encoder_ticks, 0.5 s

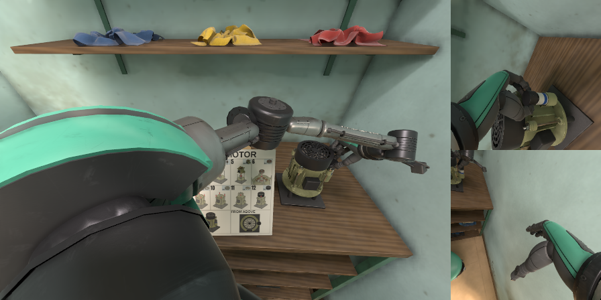R joints 114 105 -59 127 -72 100 -161, 258 -377 481, 0 0 -100, 99 14 0, 96, tips 15 -12 123, 21 106 124, 4 106 125, -13 107 122, -28 104 102. L joints 84 19 -95 60 44 -93 72, 613 220 174, -19 37 -91, -81 -58 -6, 28, tips 14 -24 124, 25 -68 126, 6 -66 125, -11 -43 55, -23 -42 50. Torso joints 415. Base. Head 57 39. Camera 49 71 586, 42 65 -63, 84 -55 -1
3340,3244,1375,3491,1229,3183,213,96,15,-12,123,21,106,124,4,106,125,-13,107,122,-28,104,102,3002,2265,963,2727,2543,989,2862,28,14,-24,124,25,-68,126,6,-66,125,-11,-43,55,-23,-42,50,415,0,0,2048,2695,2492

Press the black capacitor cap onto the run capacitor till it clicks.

3337,3237,1374,3489,1225,3182,217,96,15,-12,123,21,106,124,4,106,125,-13,107,122,-28,104,102,2982,2255,962,2702,2541,1011,2863,13,19,-55,114,22,-50,121,6,-53,120,-11,-43,56,-22,-42,51,415,0,0,2048,2694,2492
